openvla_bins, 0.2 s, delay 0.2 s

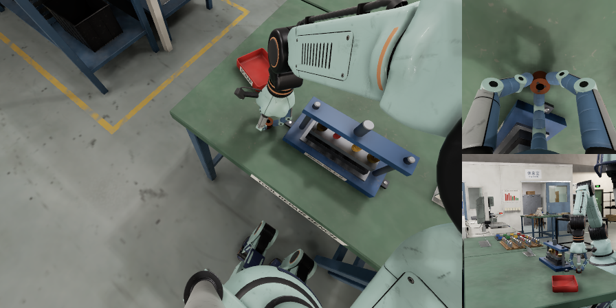R 110 -96 586, -1 37 93, 61 -74 29, 23, tips 0 -18 146, 17 10 145, -18 10 146. Base. Camera 534, 0 -36 -93

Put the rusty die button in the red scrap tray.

128 126 123 128 128 128 15 128 128 128 128 128 128 128 128 128 128 128 128
